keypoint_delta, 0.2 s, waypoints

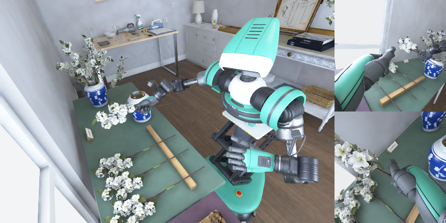R -193 597 758, -30 67 -68, -80 21 57, 0, tips 54 100 77, 22 51 77, 5 48 62, -12 46 58, -29 48 63. L 215 544 444, -42 54 73, 89 39 21, 0, tips 64 -95 80, 22 -64 95, 5 -66 100, -12 -61 95, -30 -56 82. Base. Camera 1591, -5 60 80, 100 9 0

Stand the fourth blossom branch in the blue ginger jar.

R520471509531469470527471463t501500500i500499498m500501499r500501499l500500500 L500500500500500500500500500t500499500i500500500m500500501r500500500l500500500 B500500500
